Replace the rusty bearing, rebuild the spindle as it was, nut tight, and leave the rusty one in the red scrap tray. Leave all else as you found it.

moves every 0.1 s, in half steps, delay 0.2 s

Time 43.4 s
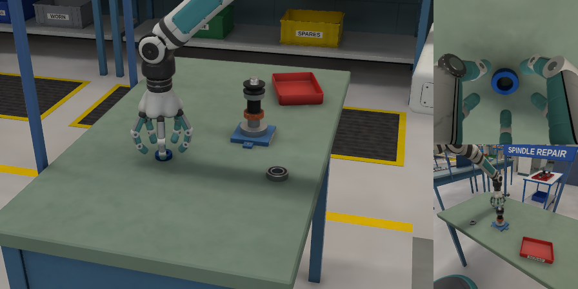C528 R461666579500600500563500422073t500457647i540487647m527537647r473537647l456486647e539545553

R543400522l502501500
R555408525500502500500
R568418532
R578428538498502499500
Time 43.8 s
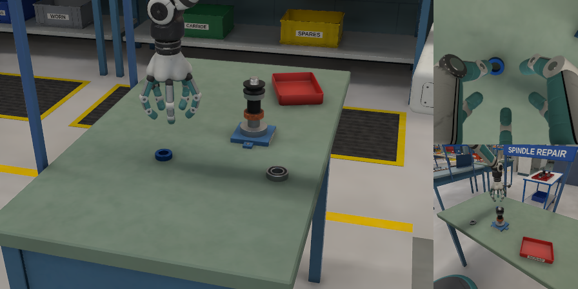C528 R466647582500600500563501422069t500458647i540487647m525534647r475534647l460487647e546526554

R584442540
R589454543
R594464547501502498500
R598474547
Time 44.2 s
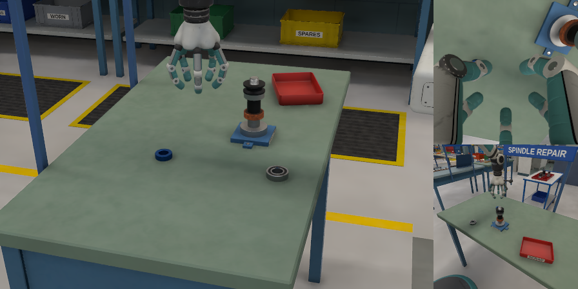C528 R485630591499600500562500421069t500458647i540487647m525534647r475534647l460487647e558508556

R598488547
R598500547498502499500
R582526539
R559554528501502498500
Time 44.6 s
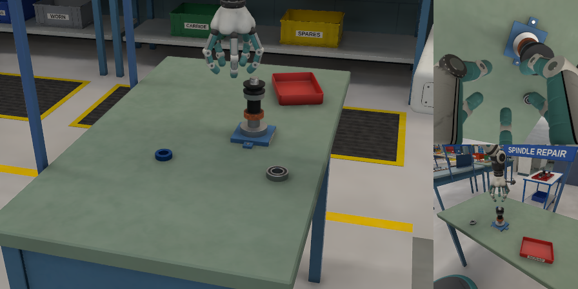C528 R506626601499600500561501421069t500458647i540487647m525534647r475534647l460487647e570497559

R532562514
R512554503500502500500t500501500i499500500
R503536499t500505500i496501500m497497500r502497500l504501500
R503520499t500508500i493502500m495494500r504494500l507502500
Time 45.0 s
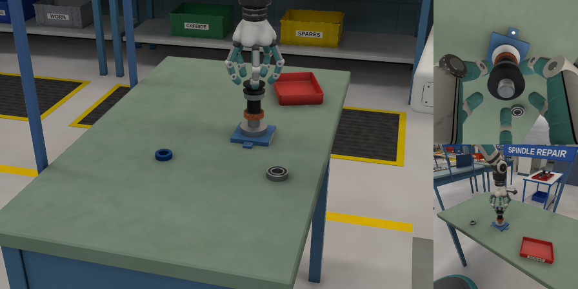C528 R517636606500600500560500420069t500458647i540487647m525534647r475534647l460487647e572498564

R503508499t500510500i490503500m494491500r506492500l510503500
Rt500508500i489503500m493490500r507490500l511504500
Rt500506500i495502500m497495500r503496500l505502500
Rt500505500i495502500m497495500r503496500l505502500
